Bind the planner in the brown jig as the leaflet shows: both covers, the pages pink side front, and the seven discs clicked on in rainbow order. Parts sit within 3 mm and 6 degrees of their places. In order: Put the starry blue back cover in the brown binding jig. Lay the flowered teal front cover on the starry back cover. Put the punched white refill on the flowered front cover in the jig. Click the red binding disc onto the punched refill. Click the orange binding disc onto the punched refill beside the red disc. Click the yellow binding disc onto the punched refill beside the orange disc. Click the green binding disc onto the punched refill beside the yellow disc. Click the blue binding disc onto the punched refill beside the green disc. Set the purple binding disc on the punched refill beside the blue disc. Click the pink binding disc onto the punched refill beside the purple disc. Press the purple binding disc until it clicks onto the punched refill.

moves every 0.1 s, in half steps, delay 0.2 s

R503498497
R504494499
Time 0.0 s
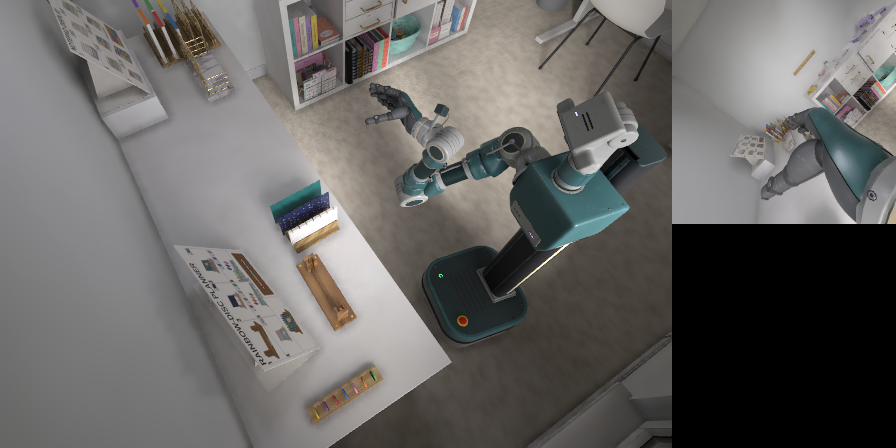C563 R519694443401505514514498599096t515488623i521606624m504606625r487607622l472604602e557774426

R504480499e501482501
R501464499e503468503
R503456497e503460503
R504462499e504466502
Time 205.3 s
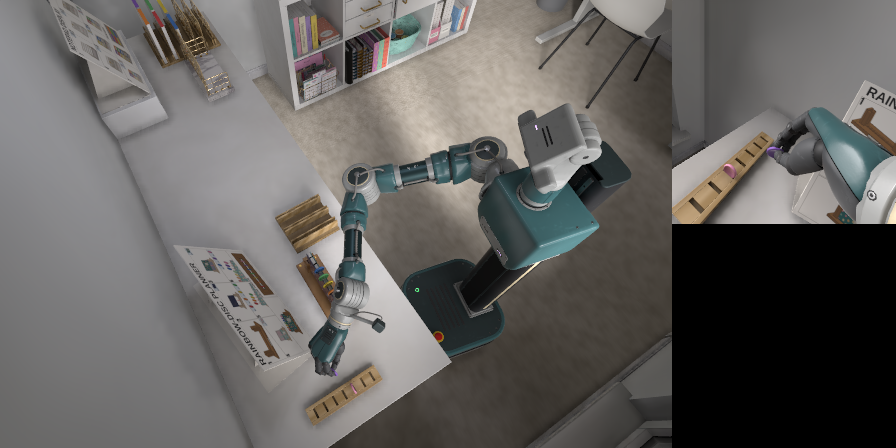C563 R493771289505591459437471428000t515539624i523553625m507554625r490541558l478541552e514736407

R513446600506452516500
R506454598506452516500t501515494r499501499
R496464596505452514500
R489472594505450514500
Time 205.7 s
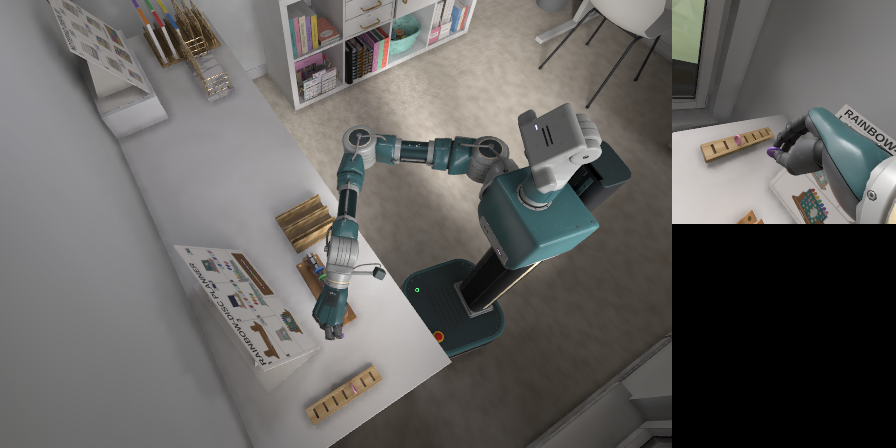C563 R496759311506593464468468411000t515539624i524553625m507554625r490542557l478542552e514721429

R482482595505450514500
R473490595506450516500
R463498599505450517500e512512525
R458504602505448517500e509504519
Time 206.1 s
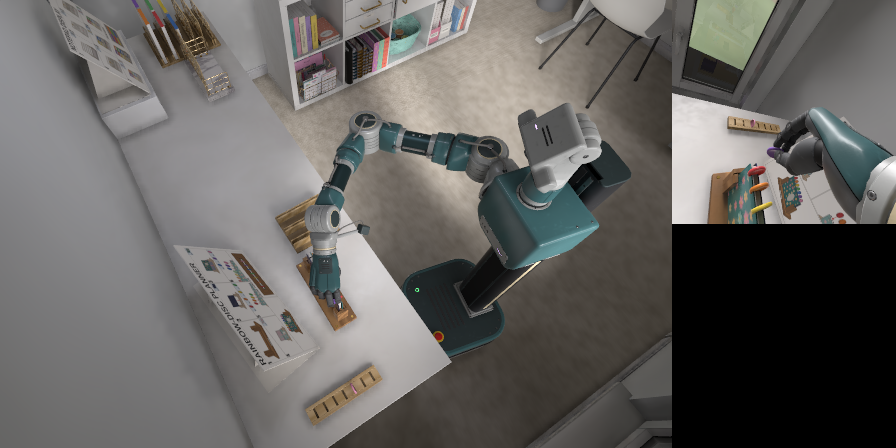C563 R493754332506595470505469405000t515539624i524553625m507554625r490542556l478542551e518722443

R456508600506450516500
R459510592506454516500
R470520568505464512500
R484534536503480506500
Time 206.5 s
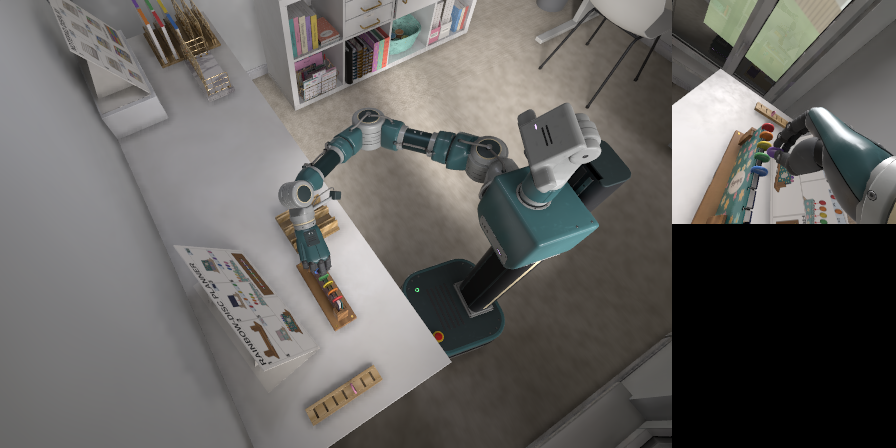C563 R484755353503597475542476412000t515539624i524553625m507554625r490542556l478542551e520723447

R495532513501492501500
R500518503
hold
R501500499501500501500
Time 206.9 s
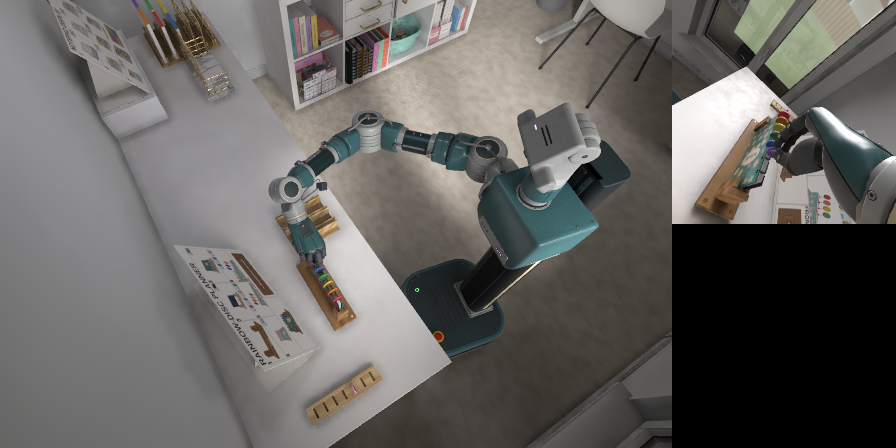C563 R480761361503597476554478419000t515539624i524553625m507554625r490542556l478542551e520726447

hold
R503500500
hold
hold
hold
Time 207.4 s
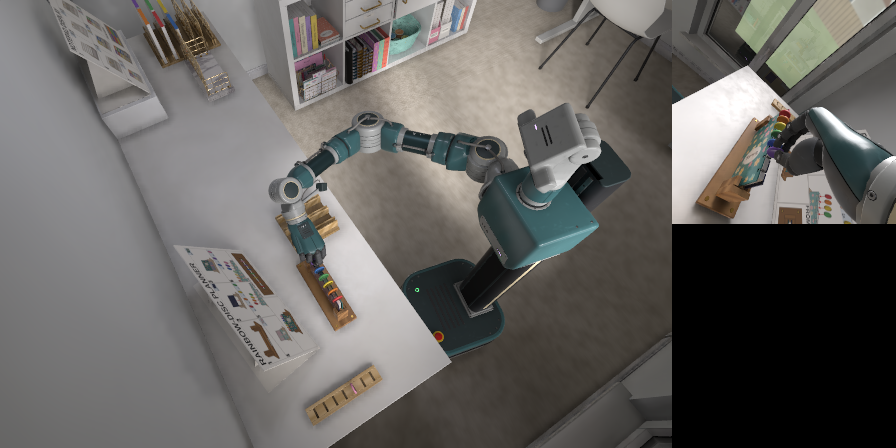C563 R480762361502597477554479418000t515539624i524553625m507554625r490542556l478542551e520726447

R500502497503504494500
R500508497506508489500
R500512497505506493500
R503512500
R503510500t502515494r500501499l500500499
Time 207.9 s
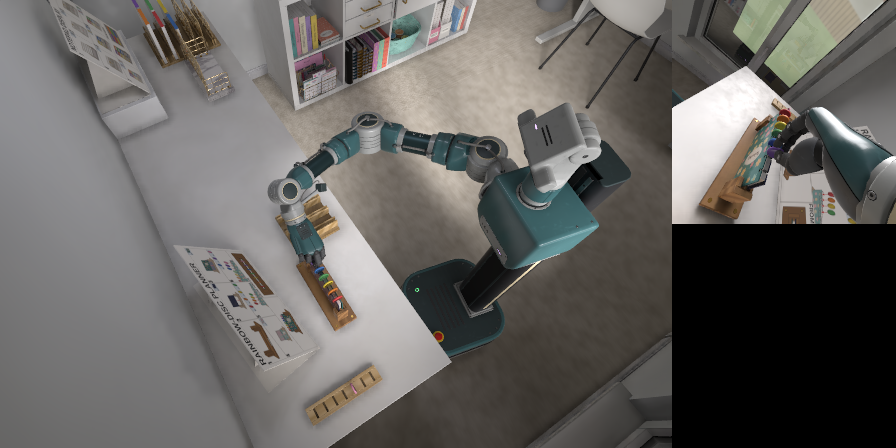C563 R480763361505597478551479417000t515539624i524553625m507554625r490542556l478542551e520726446

R503506500
hold
hold
hold
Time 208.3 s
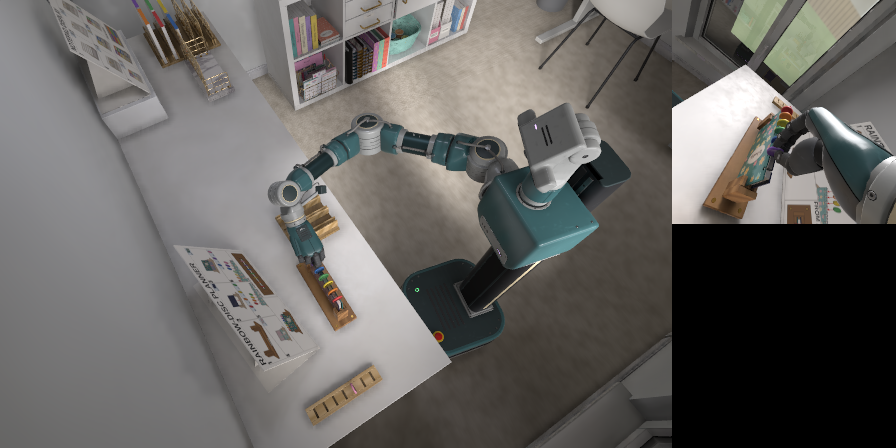C563 R480765361506598479550479416000t515539624i524553625m507554625r490543556l478542551e520727446

R503506497501500499500t503520492i497490496m499491496
R503510497t503521491i497489495m499490495
R504512499501500499500t503522491e499496499
R504514502
R501518501
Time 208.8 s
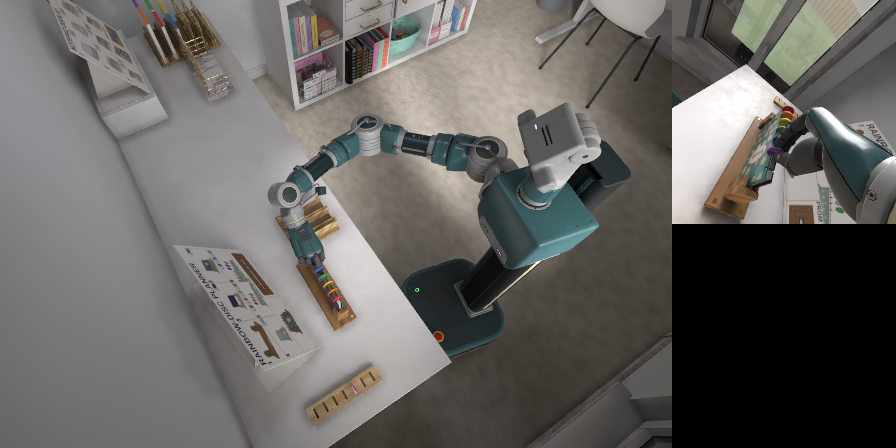C563 R480766361507598479550479416000t515539624i523553625m507554625r490543556l478542551e520727445

R501520501
R503520500501500499500
hold
hold
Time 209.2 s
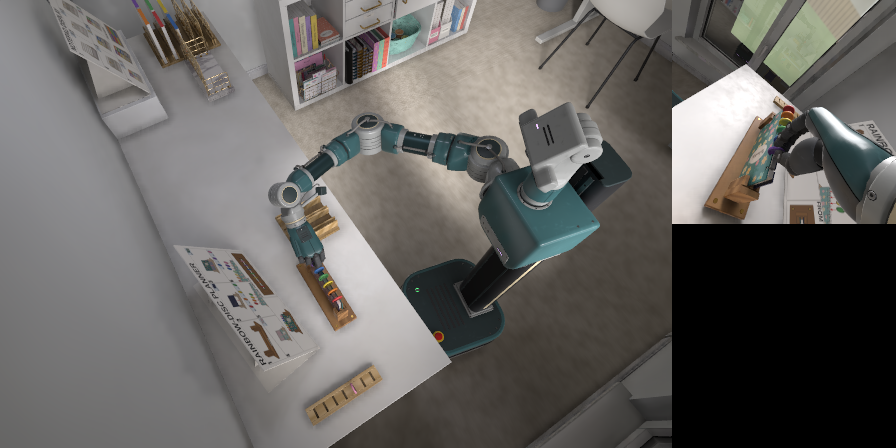C563 R480766361506598479550479416000t515539623i524553625m507554625r490543556l478542551e520727445

R503508497t502519492i498489496
R503496497
R503490497t502517493i497490496m498491496
R503486497
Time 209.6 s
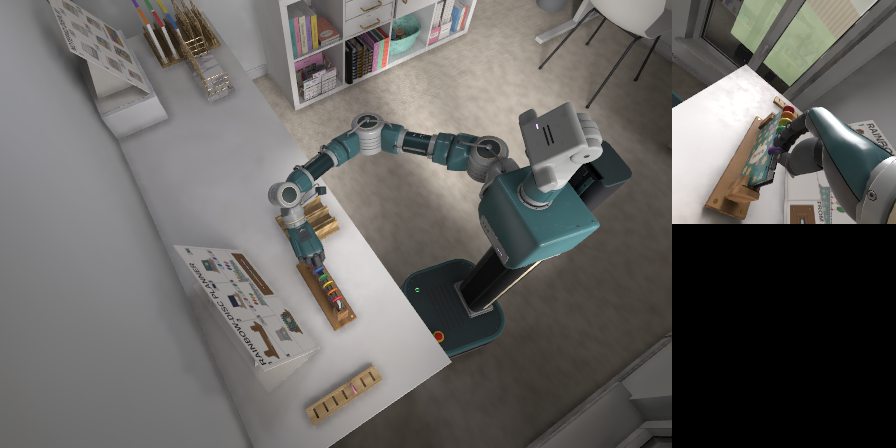C563 R480766361507598479549479416000t515539623i524553625m507554625r490543556l478542551e520727445

Rt502516494i497491497
R504492499m500492496
hold
hold
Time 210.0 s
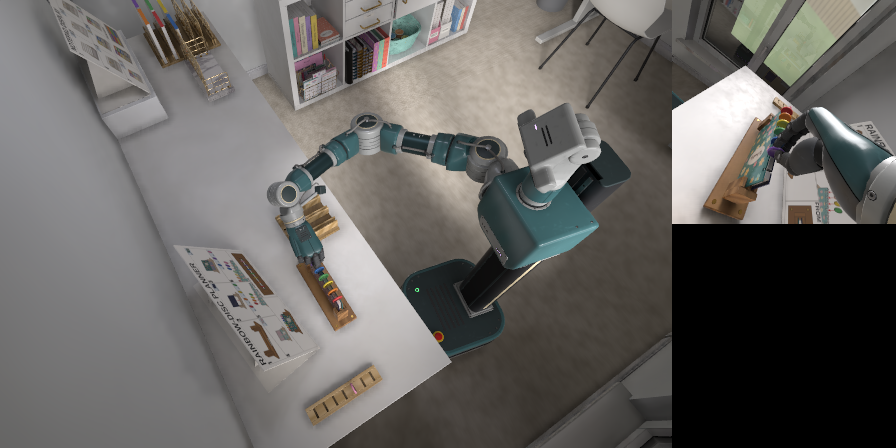C563 R480764360507598480550479416000t515539624i523554625m506554625r490543556l478542551e519726445

hold
R501492499t502516494m499493497
R501486499
R503488500
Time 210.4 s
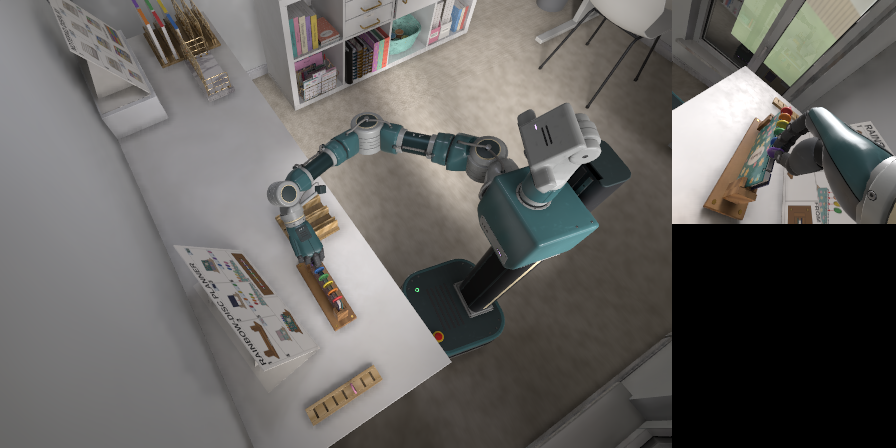C563 R480764361507598480550479416000t515539624i523553626m507554625r490543556l478542551e519726445

R504494499
hold
hold
R501498499
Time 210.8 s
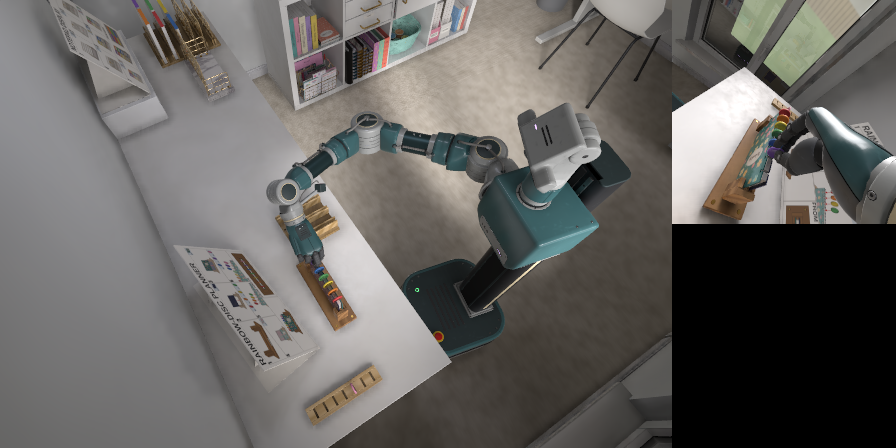C563 R480762361507598480550479416000t515539624i523553626m506554625r490543556l478542551e519725445

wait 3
R503502497507500496500
R502506496512498492500
R502510496509498495500
R501512499
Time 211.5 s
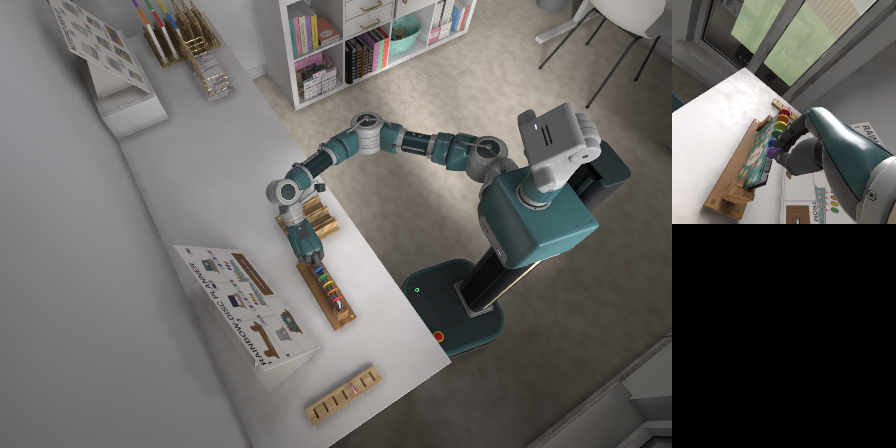C563 R480762361508598481549480415000t515539624i523553626m506554625r490543556l478542551e519725444

R503510500
R503506500500500500500
hold
hold
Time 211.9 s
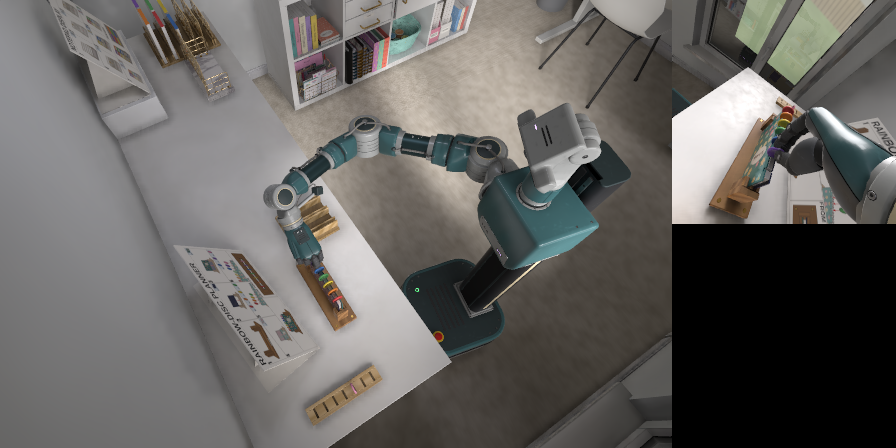C563 R480765360511598485550482415000t515539624i523553626m506554625r490543556l478542551e518725442

hold
R503504497501500499500t502521492i498489495m499490495
R503510497t502522491
R504514499
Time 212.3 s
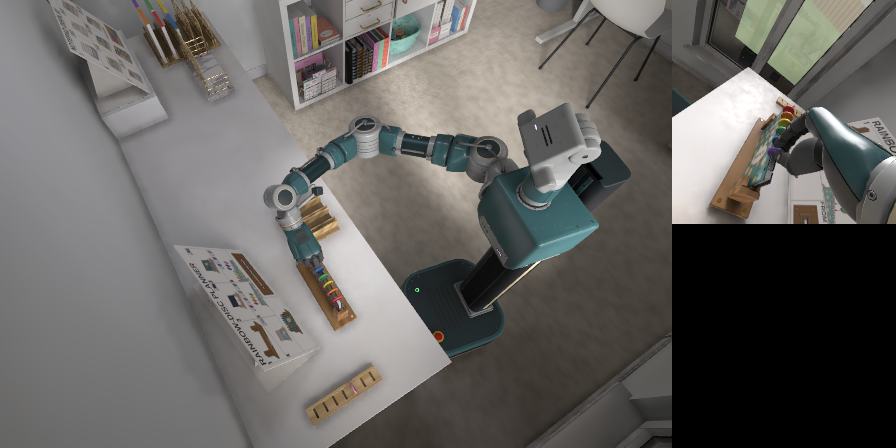C563 R480765360511598485550481415000t515539624i523553626m506554625r490543556l478542551e518725442

R504516502i497489495m499489494
R504518502
R501520501
R501520501
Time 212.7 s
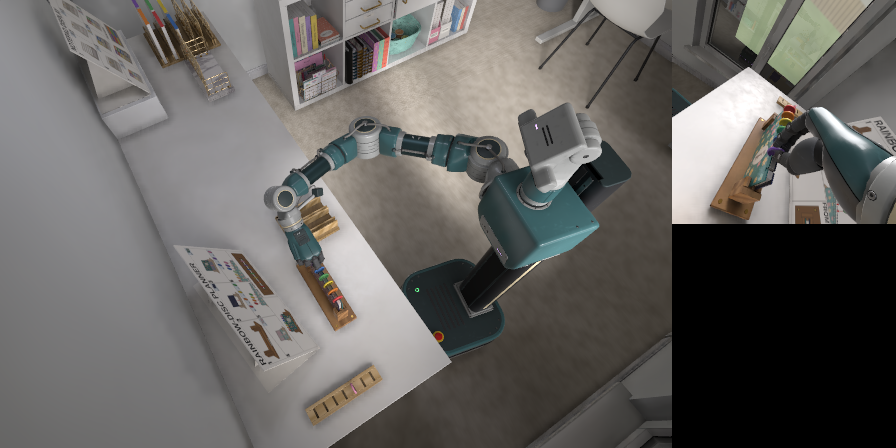C563 R480766360512598485550481415000t515539624i524553625m507554625r490543556l478542551e518726441

R503520500
hold
hold
R501508499t503520492i497490496m499490495
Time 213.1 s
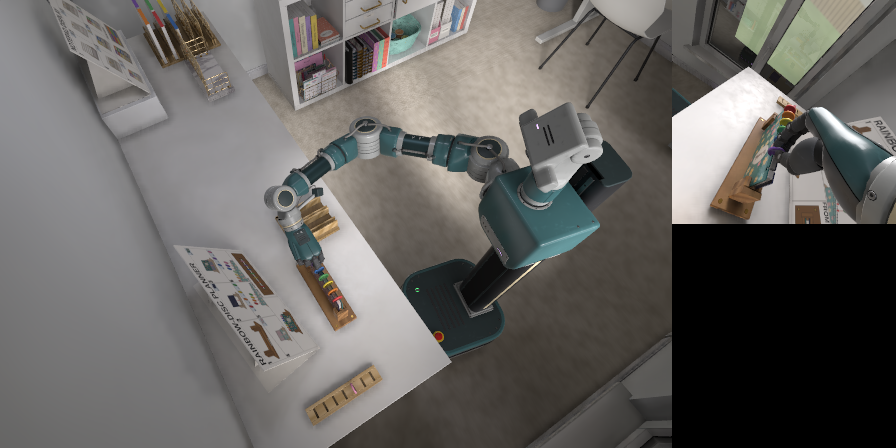C563 R480766360512598485549481415000t515540624i524553625m507554625r490543556l478542551e518726441

R503496497t503518493
R503490497t502517493i498491496m499491496
R504486499
Rt502516494m498492496
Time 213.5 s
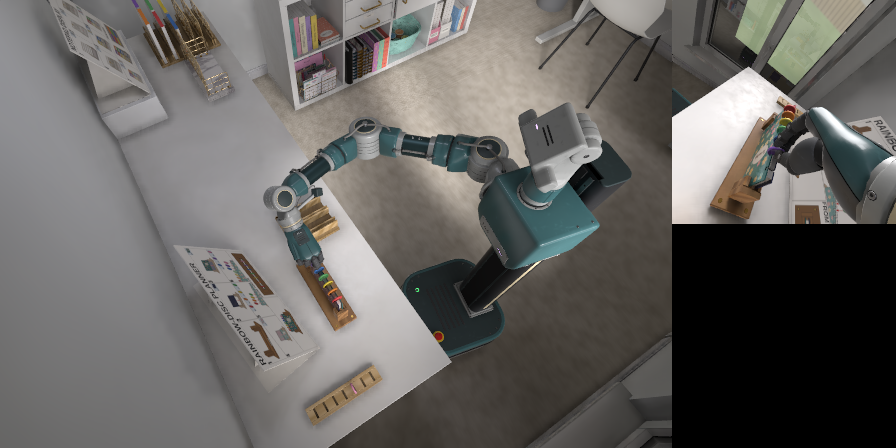C563 R480766360512598486550482415000t515539624i523553625m507554625r490543556l478542551e518726441

R504492499i498491497
hold
hold
Rm500492496
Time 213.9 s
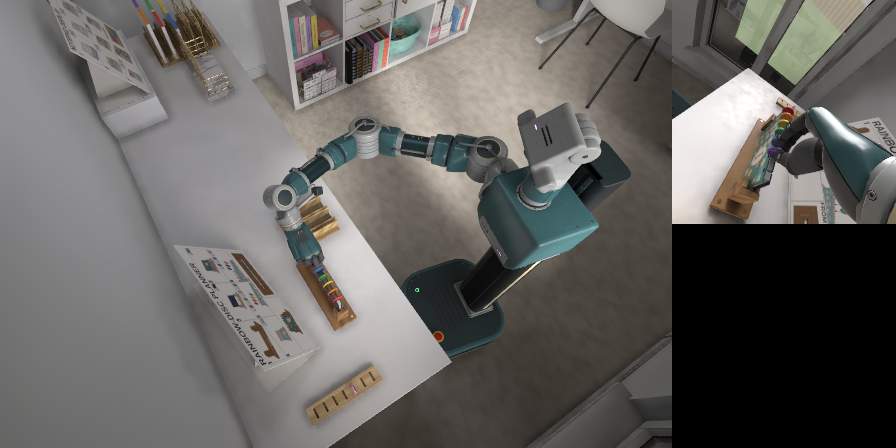C563 R480764360512598486549482415000t515539624i524553625m506554625r490543556l478542551e518725441

Rt501516494i498492496
R503500500
R503504500
R501508499t501512496i498494498m500494497
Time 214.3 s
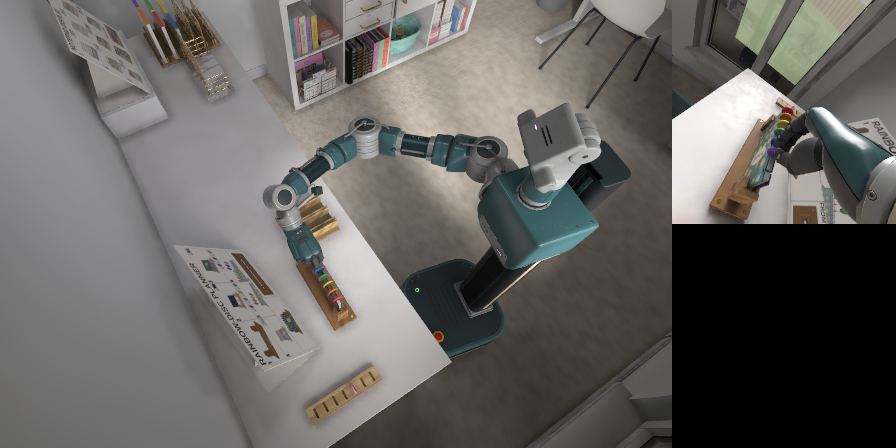C563 R480764360512598486549482415000t515539624i524553625m506554625r490543556l478542551e518725441

R503508497t500504499i499498500m500498499
R503506497t500499500i500501500m500501500
Rt500499500e499494499
R503500500t500498500i500502500m500502500
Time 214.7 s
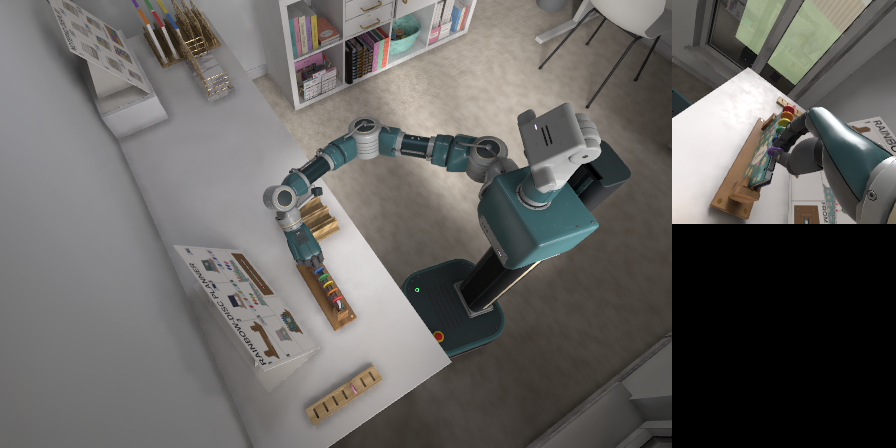C563 R480765360512598486549482415001t515538624i524554626m507555625r490543556l478542551e518726441

Rt500498500i500502500m500502500
Rt500498500i500503500m500503500
Ri500504500r500499502l500499501
R503498500497500503500i500503500m500502500
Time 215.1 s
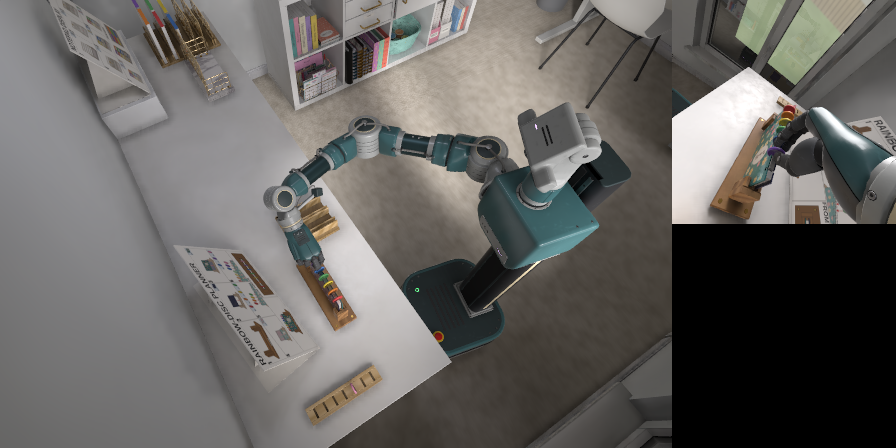C563 R480766360512598486549482415006t515536624i524556626m506557625r490543556l478542551e518725441

R504496502493498510500m500502500l500500501
R506494503488496514500r500500501l501500501
R506494503487496515500i500499500m500499500r500498507l501499506
R504498502491496511500t500505500i500495500m500495500r500498509l501498508
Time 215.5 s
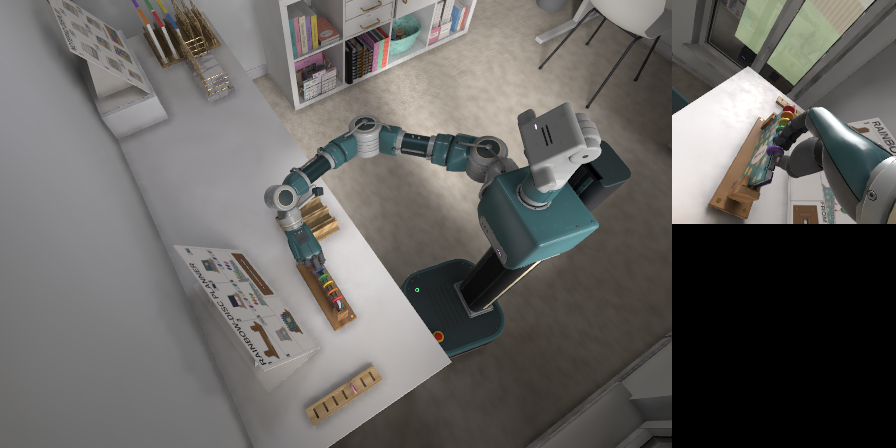C563 R480766360509598483550481416010t514535624i524560625m506559625r490542557l477541552e519726443

R503502500i500495500
R501504499499500501500i500494500m500495500
Rt500502500i500494500m500495500
R504500499t501504499i499498499m500498499r500500499
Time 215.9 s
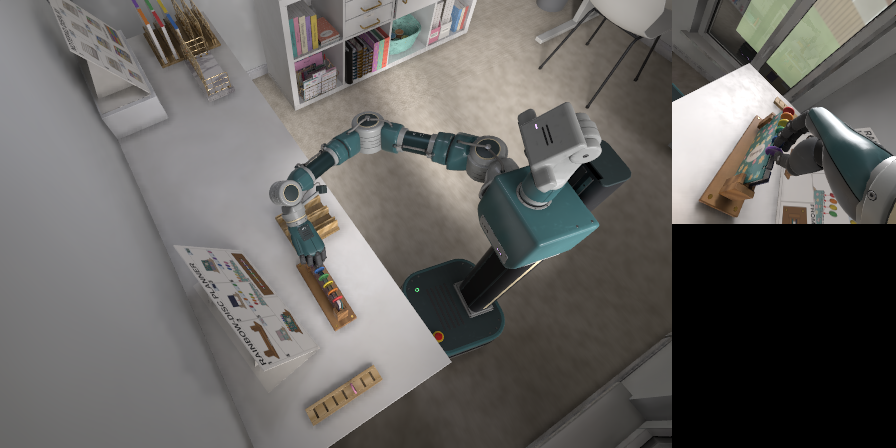C563 R480765361502597477554480418003t515538624i524556626m506556625r490540566l478539559e520727446

Rt502511496i498496497m499497497r500500497l501501498
Rt503518493i498494496m499495496
Ri498492497r500500497l501500497
R503496500t502515494i498491496m500494497r500500497l501500498
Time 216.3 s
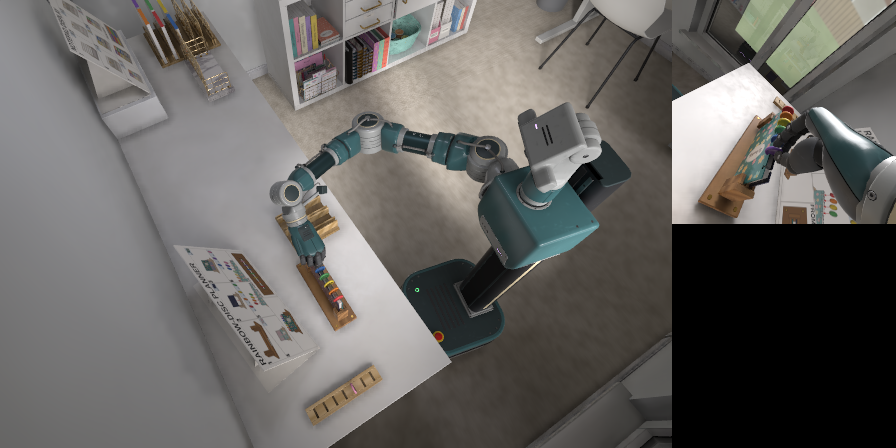C563 R480765361502597477554479418000t515539624i524554626m506554625r490540565l479539559e520727447

R504488499r500500497l500500498
R504482499r500500497l500500498
R501482499m500494498r500500497l500500498
R501484499
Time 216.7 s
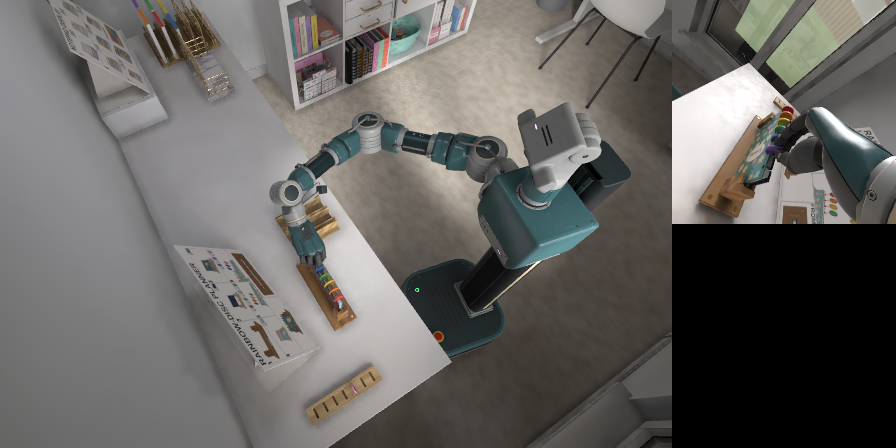C563 R480765361502597477554479418000t515541624i524555625m506553624r490540561l479540556e520727447

Rm499493497r500501497l500501498
R504494499
hold
Rr500501499l500501498
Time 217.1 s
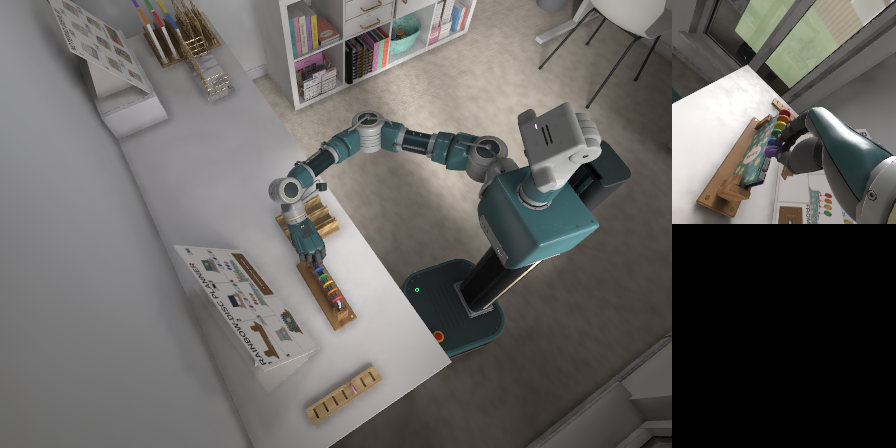C563 R480762361502597476554479418000t514541623i524554625m507554625r490540558l479540553e520726447

R501498499
hold
Rr499502499
hold
R504498499499502501500
R504502499491508508500
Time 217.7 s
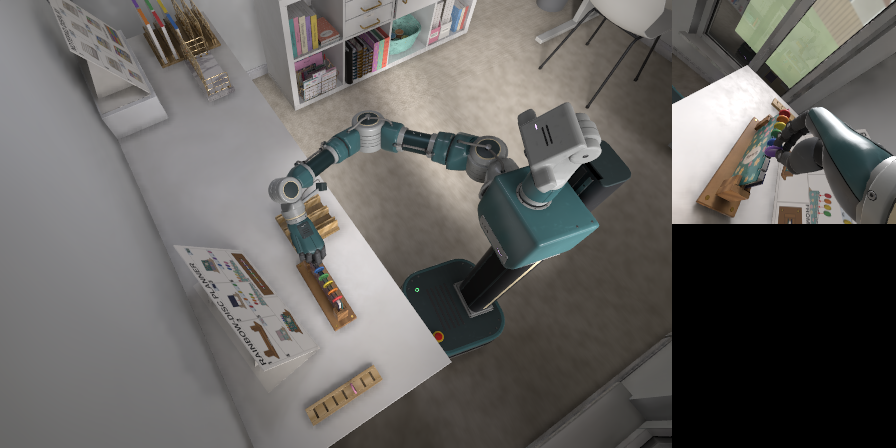C563 R480762361502597477554479418000t514541623i524554625m506554625r490543556l478542551e520726447

R506504500485516516500
R507504502482518519500
R507504502482518519500
R506506500481520520500
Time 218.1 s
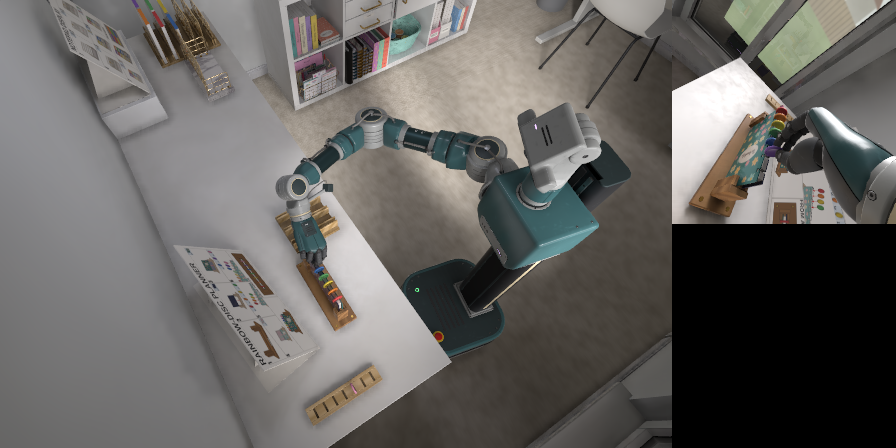C563 R480762361492595470549477416000t514541623i524554625m506554625r489543556l478542551e523727452

R507506499484518518500
R506508500490510509500e517504522
R503510497e505504506
R503510497499500501500e501502501
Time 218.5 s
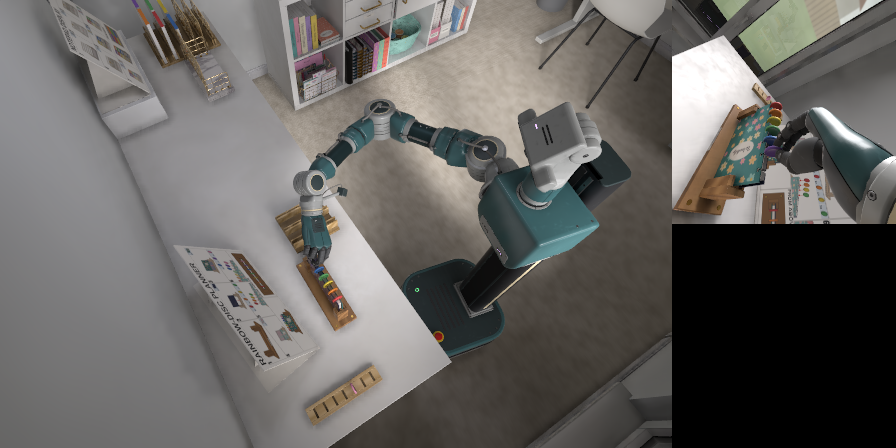C563 R480763361476589461541473413000t514541623i524554625m506554625r489543556l478542551e530729461

R501508499
R503502500
hold
hold
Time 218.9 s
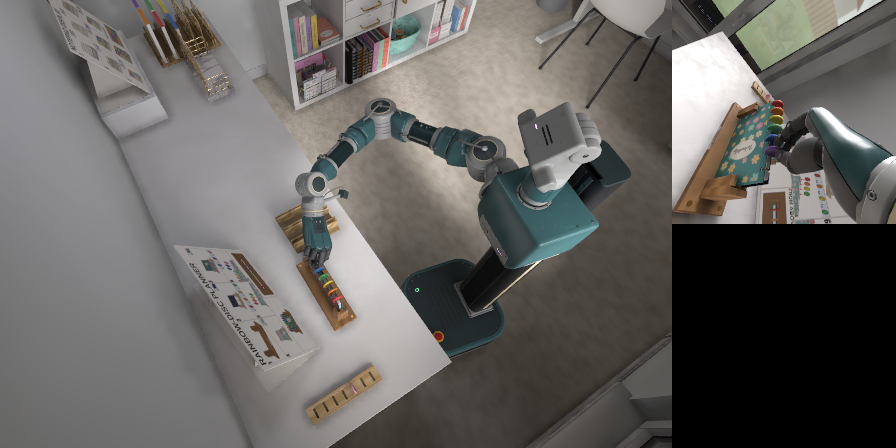C563 R480765361475588460541472413000t514541623i524554625m506554625r489543556l478542551e531730463

hold
R503504497t504519492i497489496m499490494
R503510497t504520492
R504514499t504520491i497488495m500489494
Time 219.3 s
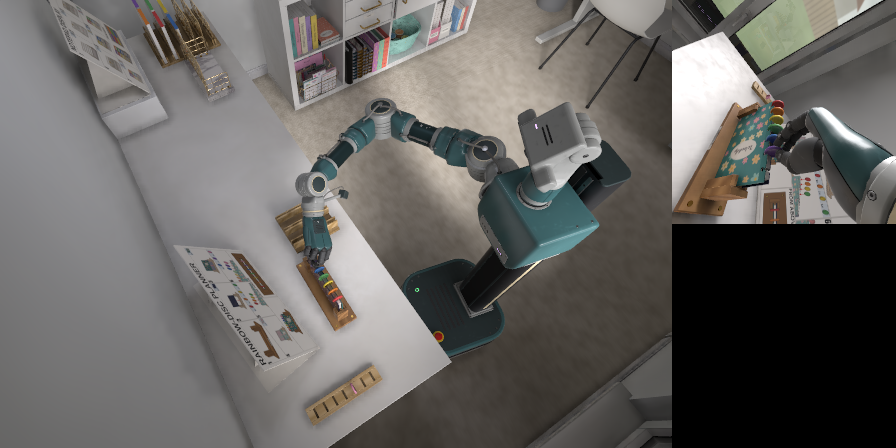C563 R480765361475588460541472413000t514541623i524554625m506554625r489543556l478542551e531730463

R503516500
R504520502
R503524500
hold
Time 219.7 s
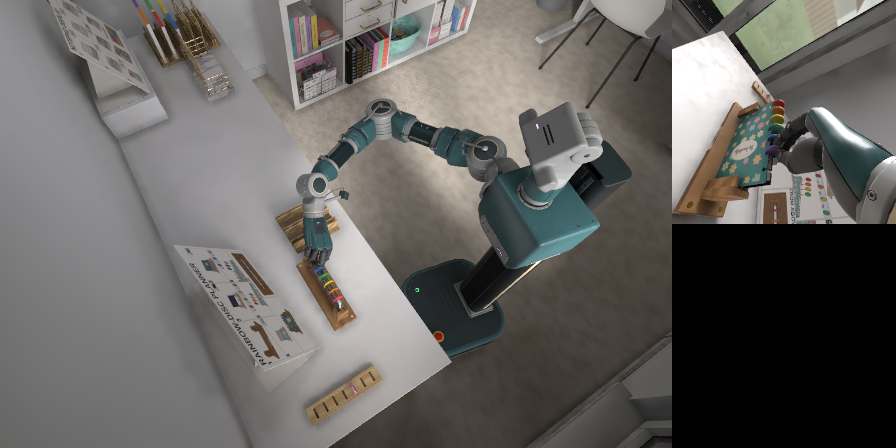C563 R480766360474588459541472413000t514542623i524554625m507554625r489543556l478542551e531730462

Rt503520492m498489495
hold
hold
hold
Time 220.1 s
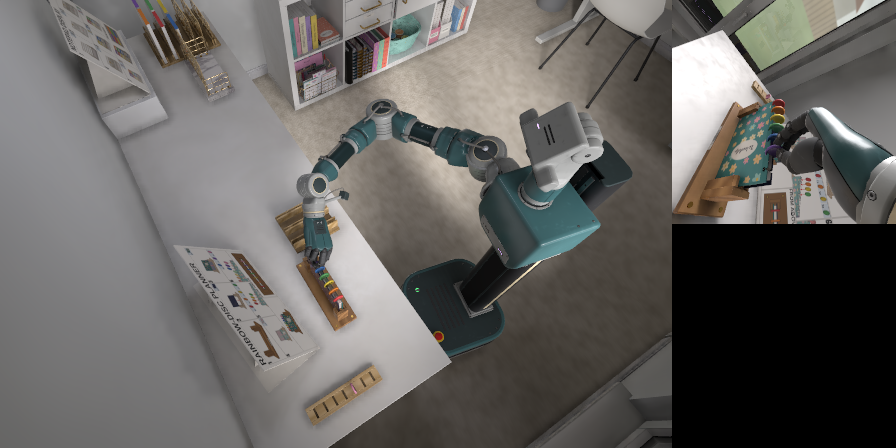C563 R480766361474587459541472413000t514543623i525554625m506555625r489543556l478542551e531731462

R503508500
R501496499502500496500
R500496500492504494500
R498498504483508491500
R501500507488508492500
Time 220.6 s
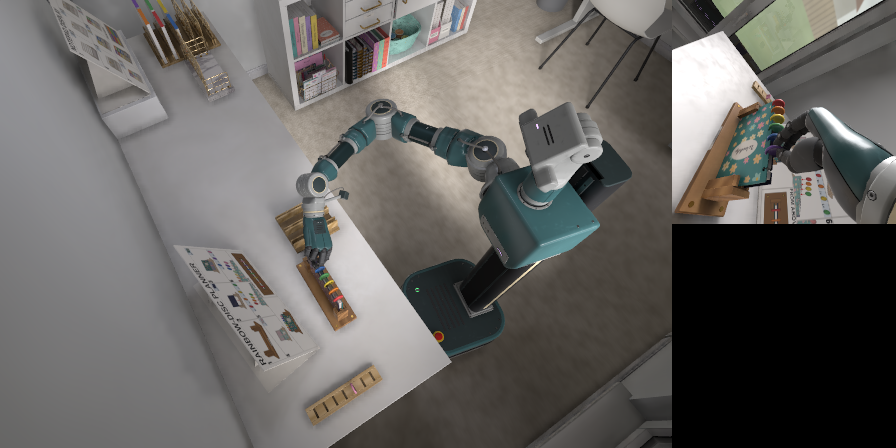C563 R480766361475588460540471413000t514543623i525555625m506555625r489543556l478542551e531731462

R503504503494504497500
R503510500
R503516500
R503520503
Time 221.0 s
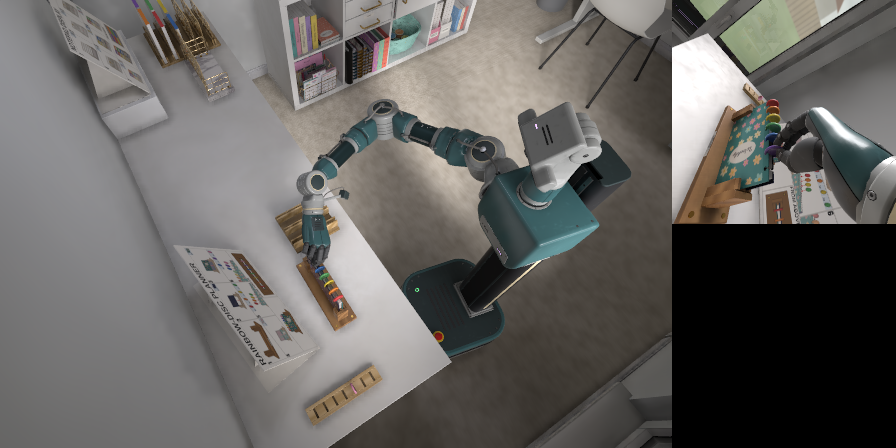C563 R479766362477586454535463414000t514543623i525554625m506555625r489543556l478542551e533733464

R503522503
hold
hold
R501508499t504516493i496488495
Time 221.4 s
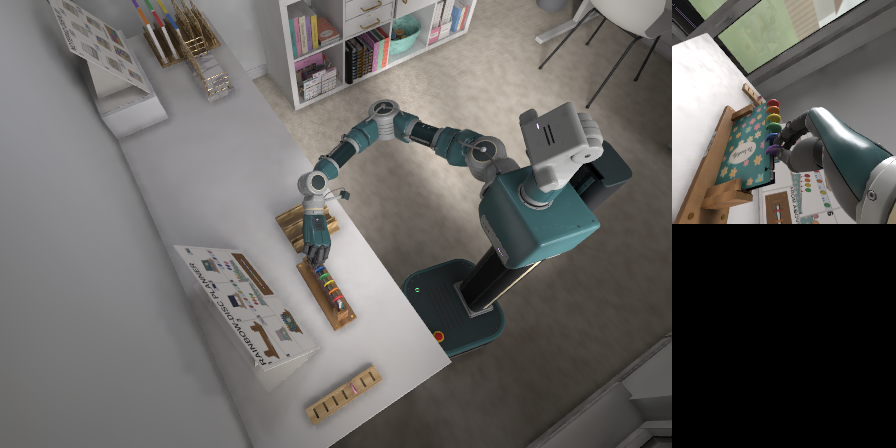C563 R480766361477585452535461415000t513544623i525555625m506556626r489543556l478542551e534733464

R502496496t504514493m499488494
R502490496t503513494i497489496
R504486496m500490495
R506486497t503514494i498490496
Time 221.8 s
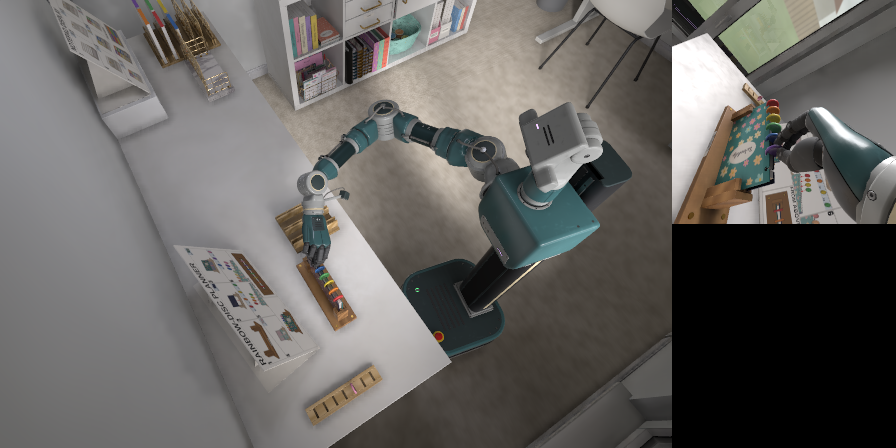C563 R479766361477585453535462414000t513544623i524555626m506555625r489543556l478542551e533733464

R504492499m500492496
Ri498491497
Rt503514495i498492497m500492496
hold
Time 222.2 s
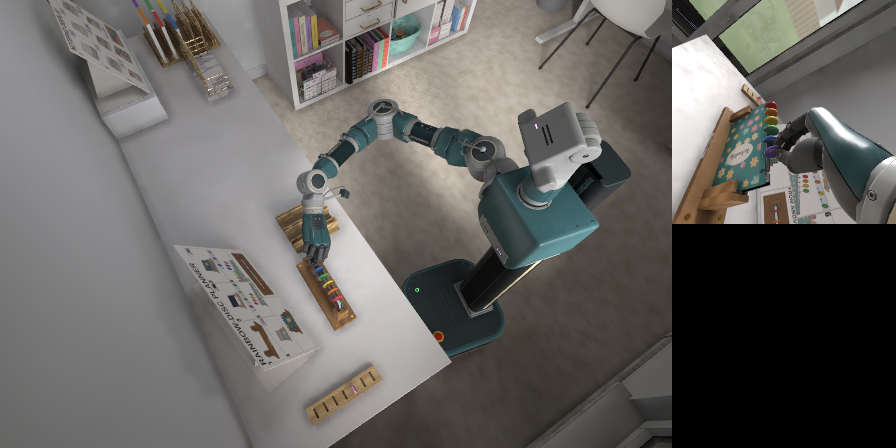C563 R480764361477585453535462414000t514542623i524554625m506555625r489543556l478542551e533732464

Rt503513495
hold
R501504499
R501508499t502510496i499494498m499494497
